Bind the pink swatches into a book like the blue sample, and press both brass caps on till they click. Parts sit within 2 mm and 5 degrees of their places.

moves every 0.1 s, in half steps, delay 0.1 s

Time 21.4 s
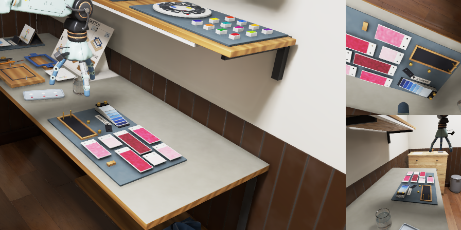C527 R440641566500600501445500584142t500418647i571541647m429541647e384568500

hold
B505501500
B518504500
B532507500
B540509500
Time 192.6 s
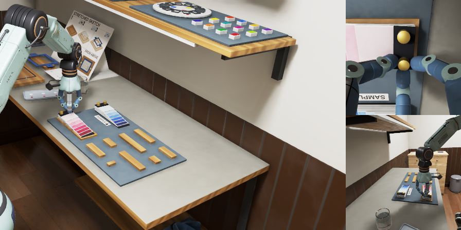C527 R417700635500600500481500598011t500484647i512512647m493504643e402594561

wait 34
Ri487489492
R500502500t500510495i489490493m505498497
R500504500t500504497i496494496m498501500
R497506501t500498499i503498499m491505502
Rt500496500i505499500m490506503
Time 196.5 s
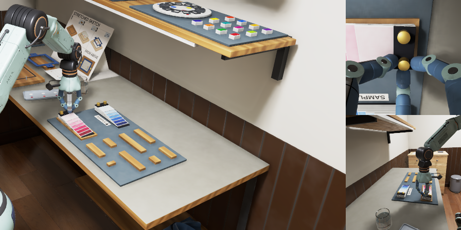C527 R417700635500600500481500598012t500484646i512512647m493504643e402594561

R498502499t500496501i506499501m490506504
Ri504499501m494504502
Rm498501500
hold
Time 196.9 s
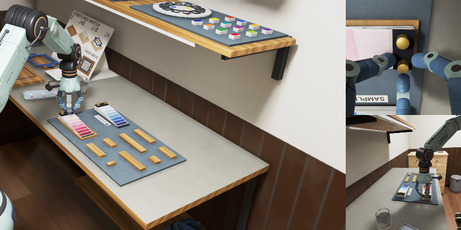C527 R417701635500600500481500598025t500480647i517510647m482510647e402594561

hold
Rt500506500i495498500m504498500
R500498500
Rt500506500i495498500
Rt500506499i499500499m504498500
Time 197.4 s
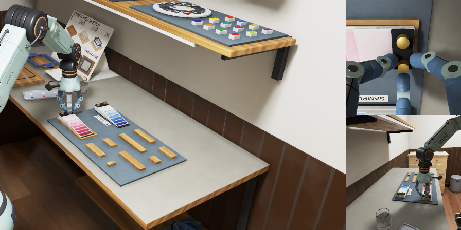C527 R417701635500600500482500598017t500485647i515508647m485509646e402594561

Rt500506500m504498501
Rt500501500m504498500
Rt500501499i500499500m501499499
Rt500505497i494496498m505496496
Rt500509495i490494495m509494494
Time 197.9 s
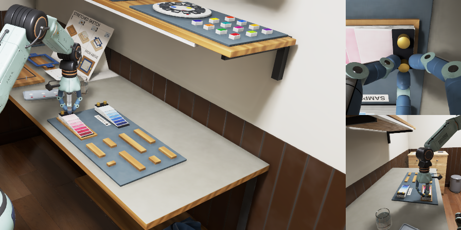C527 R417701635500600500482500598013t500487647i514508646m488508647e402594561

Rt500506497i494497497m506497497
Rt500507496i495497497m507496496
Rt500508497i494496497m509495496
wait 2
R500498500t500509496i493496496m509494495
R499496502t500510495i491495495m510494494
R499494502t500511494i490494494m512493493
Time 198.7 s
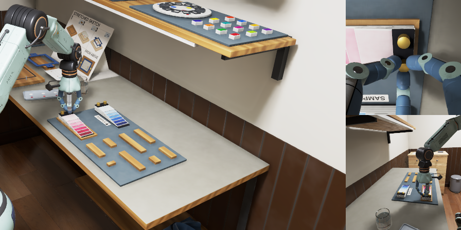C527 R417701635500600500482500598009t500489647i511506645m488507646e402594561

Ri489494494
hold
Rm512492493
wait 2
R500500500
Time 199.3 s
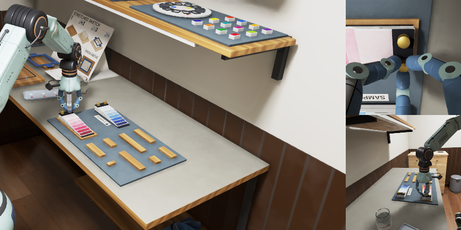C527 R417700635500600500482500598009t500489647i511506645m488506646e402594561

R500502500
R500504500
R499504502
hold
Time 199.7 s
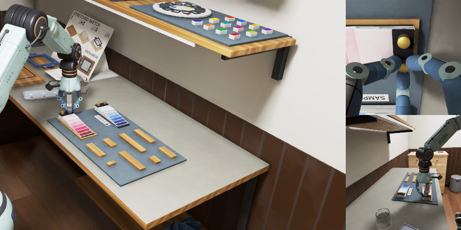C527 R417701635500600500482500598009t500489646i511506645m488506646e402594561

Rt500510495i491495495m511494494
Rt500511494i490494494m512493493
hold
Rt500508496i492495496m509495495
Rt500503499i497499499m503498499
Rt500499500i501501500m499501500
Rt500497500i503502500m497502500
Rt500495500i505503500m496502500
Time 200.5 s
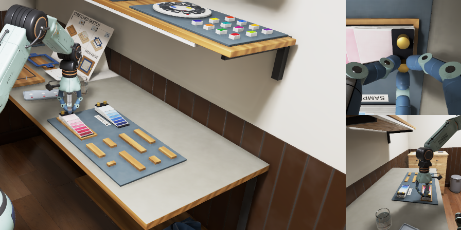C527 R417701635500600500482500598012t500487647i512506646m487507647e402594561

Rt500493500i506503501m496503500
Rt500495500i503502501
Rm499501500
hold
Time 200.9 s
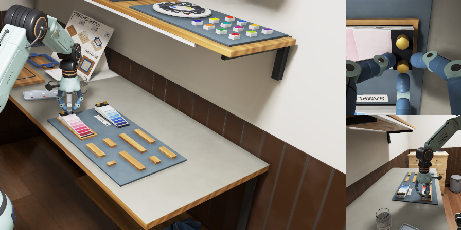C527 R417701635500600500482500598023t500480647i517509646m483510646e402594561

R501490498
R501480498
R500474500
R499476502
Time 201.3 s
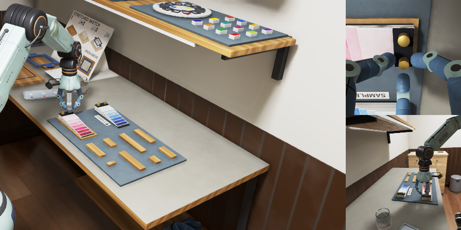C527 R417699635500600500482500598023t500480647i517509646m483510646e402593560

R500486500
hold
R500500500
hold
R498498499t500494500i505503500m495503500
R490492497t500482500i516509500m485509500
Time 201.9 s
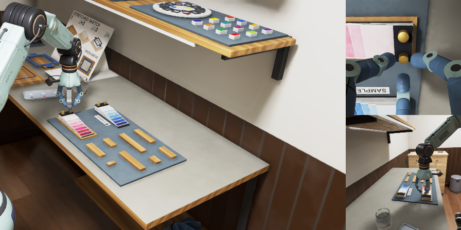C527 R417695635500600500482500598023t500480647i517509646m483510646e401592559

R478484496t500476500i522513500m479513500
R461472494
R446462492i510506500
R441458489
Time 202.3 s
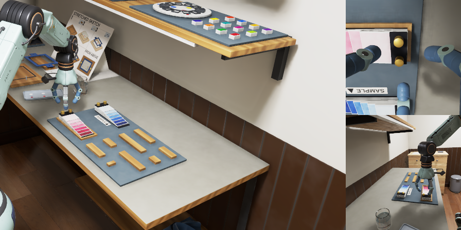C527 R412692634500600500482500598066t500458647i535520647m466520647e399590557

R439456488
R439456488m499500500
R443458488
R455468492
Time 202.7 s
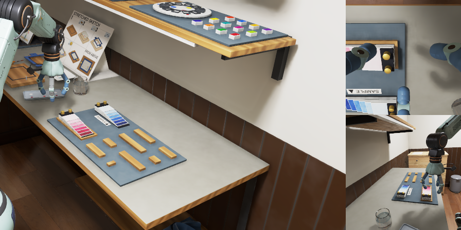C527 R401684632500600500481500598073t500455647i538522647m462523647e393584552

R471478495
R486490498
hold
R500500500
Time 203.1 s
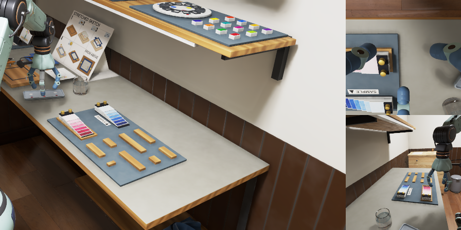C527 R392677630500600500482500598073t500455647i538522647m461522647e391582549

R500500500
hold
hold
hold
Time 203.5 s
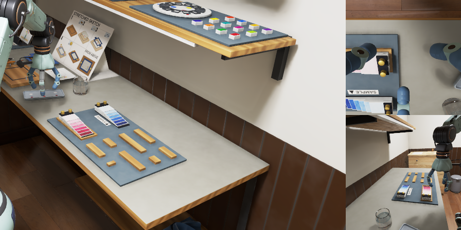C527 R392677630500600500482500598073t500455647i538522647m461522647e391582549

hold
hold
hold
hold
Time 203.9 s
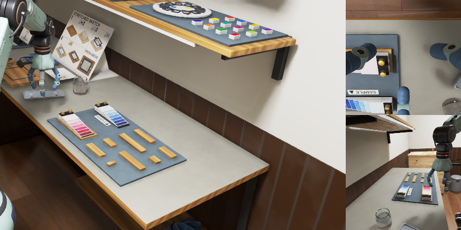C527 R392677630500600500481500598073t500455647i538522647m461522647e391582549

done
